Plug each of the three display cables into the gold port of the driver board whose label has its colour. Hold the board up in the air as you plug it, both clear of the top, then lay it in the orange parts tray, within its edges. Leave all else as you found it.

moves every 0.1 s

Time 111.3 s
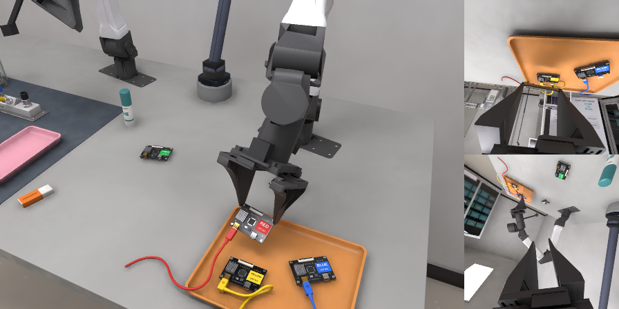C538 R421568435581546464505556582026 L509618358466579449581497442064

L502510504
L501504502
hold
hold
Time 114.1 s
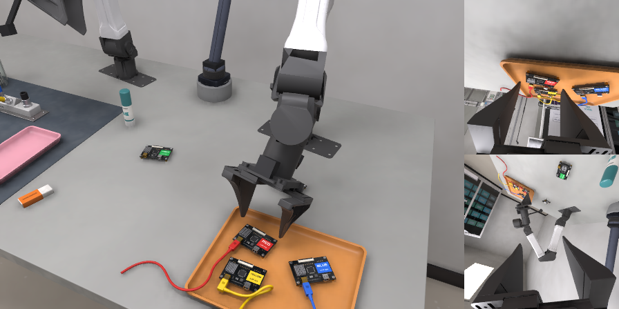C538 R420568434581546463505557582075 L511626360465577448582498442075

L504447502
L509442509
L514446516
L516457521
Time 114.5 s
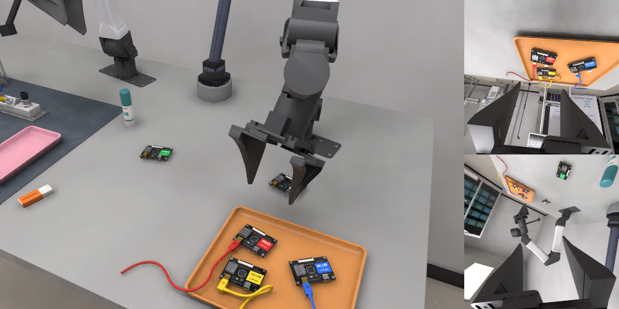C538 R420568434581546463505557582075 L514607363465577447582498442075

L514467521
L510477516
L506484510
L503491505
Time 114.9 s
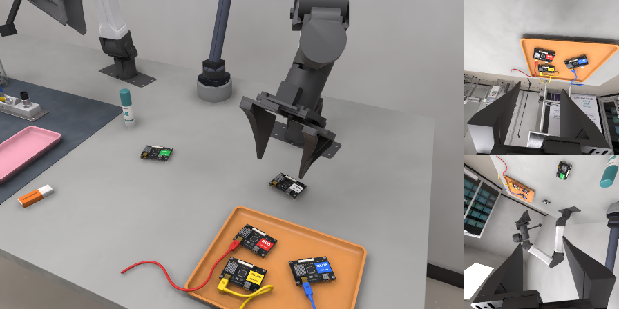C538 R420568434581546463505557582075 L517600368465578448581498442075

hold
hold
hold
hold
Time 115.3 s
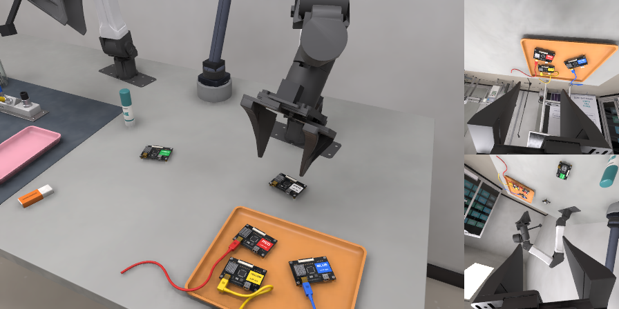C538 R420568434581546463505557582075 L518600369465578448582498442075

hold
hold
hold
hold
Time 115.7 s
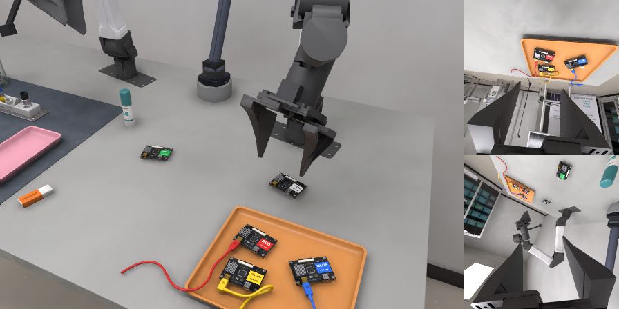C538 R420568434581546463505557582075 L518600369465578448582498442075

done
